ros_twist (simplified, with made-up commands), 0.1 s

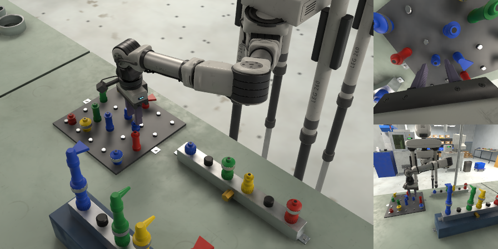R 619 -180 55, 0 1 -100, -23 -97 -1, 42. Base. Camera 1262 645 966, -54 -51 -67, -69 73 0

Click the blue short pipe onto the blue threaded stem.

twist: {linear: {x: 0.001, y: -0.003, z: -0.072}, angular: {x: 0.00, y: 0.00, z: 0.00}}
gripper: {position: 0.042}
cmd_vel: {linear: {x: 0.000, y: 0.000}, angular: {z: 0.00}}
